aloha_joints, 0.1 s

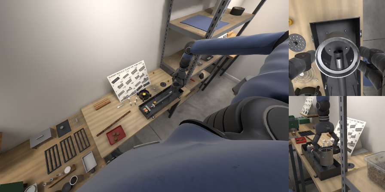R joints 97 76 -119 107 -68 -5 -64, 591 -599 1005, 0 0 -100, -100 -6 0, 78, tips 0 -51 177, 15 50 178, -15 50 178. Torso joints 922. Base. Head -24 55. Camera 121 -40 1727, 52 -23 -82, -41 -91 0
[1.687, 1.328, -2.073, 1.866, -1.194, -0.088, -1.115, 0.51, 0.000, -0.051, 0.177, 0.015, 0.050, 0.178, -0.015, 0.050, 0.178, 0.922, 0.000, 0.000, 0.000, -0.417, 0.957]

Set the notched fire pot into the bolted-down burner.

[1.674, 1.323, -2.074, 1.859, -1.179, -0.092, -1.118, 0.41, 0.000, -0.027, 0.173, 0.015, 0.030, 0.176, -0.015, 0.030, 0.176, 0.922, 0.000, 0.000, 0.000, -0.418, 0.956]
